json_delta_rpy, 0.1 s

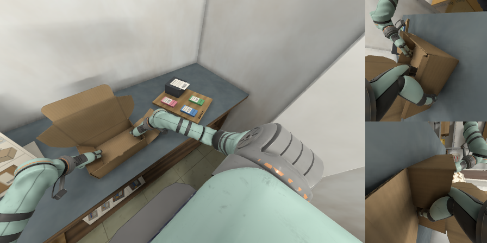R 516 -133 22, 67 3 -74, -2 100 2, 0, tips 12 35 104, 18 44 105, 2 44 105. L 491 99 34, 42 13 -90, -9 99 10, 45, tips 13 -20 105, 18 -79 105, 4 -78 105. Base. Camera 100 -52 591, 43 -45 -79, -66 -75 6

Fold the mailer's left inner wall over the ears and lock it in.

{"left": {"position": {"x": -0.5, "y": 1.2, "z": -2.2}, "rotation": {"roll": -0.9, "pitch": 2.1, "yaw": -0.5}, "grip": 0.53}}
